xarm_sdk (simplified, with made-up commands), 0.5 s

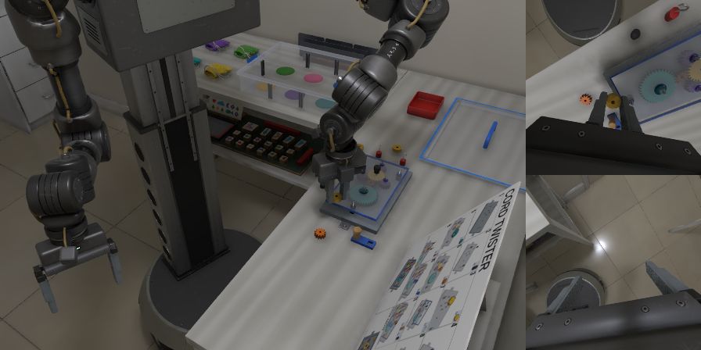R 333 -403 96, 23 -13 -97, -1 -99 13, 110. L 420 164 71, 0 0 -100, 34 94 0, 23. Base. Camera 954 -413 789, -63 44 -64, 60 80 -4
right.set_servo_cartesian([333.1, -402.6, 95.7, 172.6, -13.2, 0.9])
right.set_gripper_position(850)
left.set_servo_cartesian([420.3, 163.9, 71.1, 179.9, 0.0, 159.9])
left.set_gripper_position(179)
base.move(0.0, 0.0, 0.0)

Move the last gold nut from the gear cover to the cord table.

right.set_servo_cartesian([333.1, -402.3, 95.6, 172.7, -13.2, 0.9])
left.set_servo_cartesian([380.2, 107.8, 25.7, 179.8, 0.0, 108.3])
left.set_gripper_position(0)
